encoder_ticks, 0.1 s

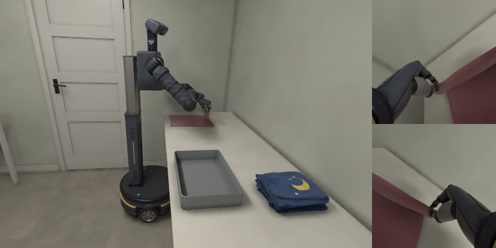R joints 44 20 -82 109 -7 -88 83, 500 3 126, 29 0 -96, 96 0 29, 0, tips 15 36 125, 17 51 126, 6 45 62, -10 43 56, -22 42 51. L joints 6 48 -32 122 1 -59 55, 497 240 125, 29 0 -96, -96 0 -29, 0, tips 15 -38 125, 16 -53 126, 7 -45 63, -10 -43 56, -22 -42 51. Torso joints 794. Base. Camera 118 -1544 592, 12 93 -35, 99 -11 4
2554,2275,1118,3284,1972,1051,2989,0,15,36,125,17,51,126,6,45,62,-10,43,56,-22,42,51,2111,2591,1683,3437,2063,1381,2669,0,15,-38,125,16,-53,126,7,-45,63,-10,-43,56,-22,-42,51,794,0,0,2048

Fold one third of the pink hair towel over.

2531,2282,1077,3300,1911,1045,3024,0,19,68,109,23,20,108,6,45,62,-11,44,56,-21,41,51,2038,2593,1696,3453,1981,1421,2710,0,19,-71,109,24,-19,107,7,-45,63,-10,-43,56,-21,-41,51,793,0,0,2048
